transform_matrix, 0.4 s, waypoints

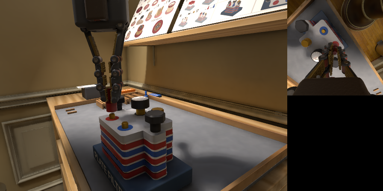R 420 29 184, 0 0 -100, -90 44 0, 10. Camera 350 -313 252, 38 90 -23, 92 -39 -4
matrix: -0.435 -0.900 0.002 0.420 -0.900 0.435 -0.003 0.029 0.001 -0.003 -1.000 0.184; gripper: 0.010

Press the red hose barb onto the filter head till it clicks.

matrix: -0.435 -0.900 0.003 0.420 -0.900 0.435 -0.002 0.029 0.001 -0.003 -1.000 0.175; gripper: 0.006
